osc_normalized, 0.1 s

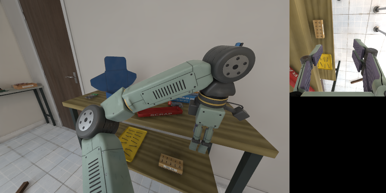R 536 -122 1140, 17 -1 -98, -96 23 -17, 65. Base. Camera 248 15 1386, 93 15 -35, 16 -99 0

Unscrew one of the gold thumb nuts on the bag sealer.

[0.095, 0.095, 0.063, 0.022, -0.039, -0.063, 0.35, 0.000, 0.000, 0.000]
